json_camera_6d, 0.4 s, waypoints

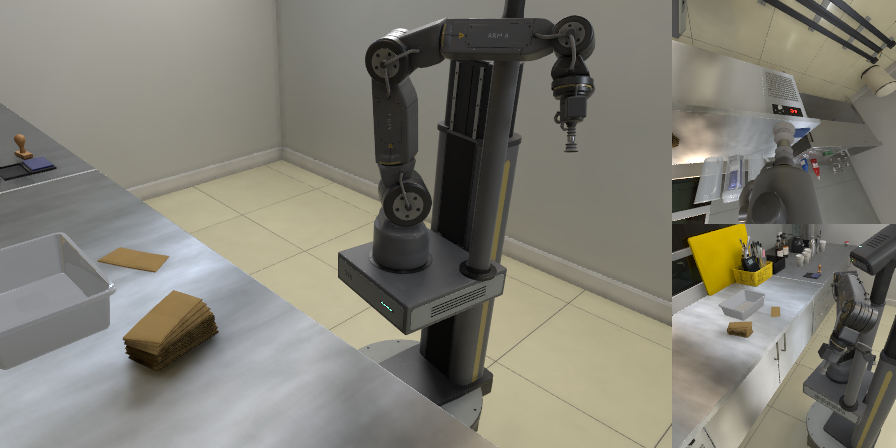R 421 -129 1003, -1 100 1, 98 2 -19, 40. Base. Camera 630, 0 -89 -45
{"arm": {"position": [0.421, -0.129, 1.003], "rotation": [0.189, -0.006, 0.982, 0.982, 0.015, -0.189], "gripper": 0.040}, "base": [0.000, 0.000, 0.000]}

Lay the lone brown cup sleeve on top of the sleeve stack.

{"arm": {"position": [0.294, -0.078, 0.957], "rotation": [0.558, 0.005, 0.830, 0.824, 0.115, -0.555], "gripper": 0.040}, "base": [0.000, 0.000, -0.001]}
